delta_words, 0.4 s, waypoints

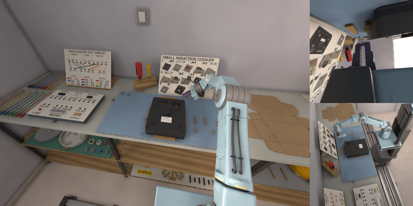R 205 518 663, -80 60 5, -6 0 -100, 8. Base. Camera 599, 0 67 74, 100 0 0

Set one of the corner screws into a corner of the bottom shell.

R left 10 up 22 near 19 tipaway 1 ccw 10 tipright 31 close 7
